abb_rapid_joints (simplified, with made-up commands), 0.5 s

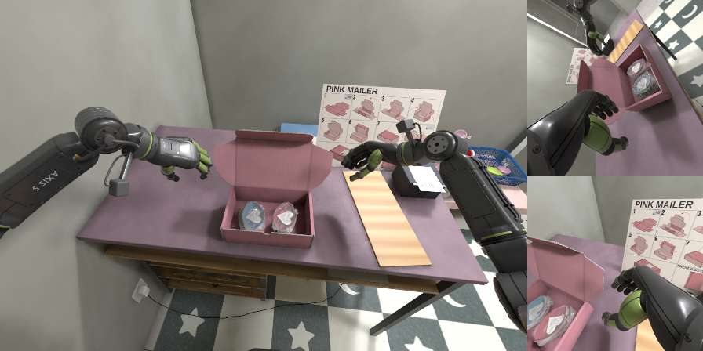R joints 44 38 -27 76 77 -67 20, 584 -214 968, -13 63 -76, 99 9 -9, 50, tips 15 14 124, 21 79 126, 4 79 125, -13 80 122, -27 82 109. L joints 54 56 -46 109 -100 67 142, 492 216 1012, 33 9 -94, -27 96 0, 50, tips 15 -14 124, 21 -79 126, 4 -79 125, -13 -80 122, -28 -82 109. Torso joints 455. Base. Head 3 46. Camera 94 12 1430, 70 3 -71, 5 -100 1
T_ROB_R: MoveAbsJ [43.8,38.5,-26.9,76.4,77.3,-66.7,20.3], v10, fine, tool0;
T_ROB_R: g_MoveTo 49.7;
T_ROB_R: Set_thumb [15.0,14.3,124.4];
T_ROB_R: Set_index [21.1,78.8,125.8];
T_ROB_R: Set_middle [4.1,79.2,125.4];
T_ROB_R: Set_ring [-12.8,79.8,121.8];
T_ROB_R: Set_little [-27.2,81.7,108.9];
T_ROB_L: MoveAbsJ [53.7,56.1,-46.2,109.5,-100.5,66.7,142.3], v10, fine, tool0;
T_ROB_L: g_MoveTo 49.7;
T_ROB_L: Set_thumb [15.0,-14.4,124.5];
T_ROB_L: Set_index [21.0,-78.8,125.7];
T_ROB_L: Set_middle [4.0,-79.3,125.1];
T_ROB_L: Set_ring [-12.8,-79.8,121.6];
T_ROB_L: Set_little [-27.6,-82.1,109.2];
Set_torso [455.0];
Set_base [0.0,0.0,0.0];
Set_head [2.9,45.8];

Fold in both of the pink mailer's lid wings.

T_ROB_R: MoveAbsJ [50.0,33.4,-26.8,63.3,76.2,-65.8,22.0], v150, fine, tool0;
T_ROB_R: g_MoveTo 50.0;
T_ROB_R: Set_thumb [15.1,14.0,124.4];
T_ROB_R: Set_index [21.1,78.1,125.8];
T_ROB_R: Set_middle [4.1,78.9,125.4];
T_ROB_R: Set_ring [-12.8,79.6,121.8];
T_ROB_R: Set_little [-27.3,81.7,108.9];
T_ROB_L: MoveAbsJ [53.7,56.3,-46.2,109.8,-100.5,66.7,142.5], v10, fine, tool0;
T_ROB_L: g_MoveTo 49.8;
T_ROB_L: Set_thumb [15.0,-14.0,124.8];
T_ROB_L: Set_index [21.1,-79.4,125.5];
T_ROB_L: Set_middle [4.0,-80.1,125.1];
T_ROB_L: Set_ring [-12.7,-79.1,121.8];
T_ROB_L: Set_little [-27.5,-82.2,109.0];
Set_base [0.1,0.0,0.0];
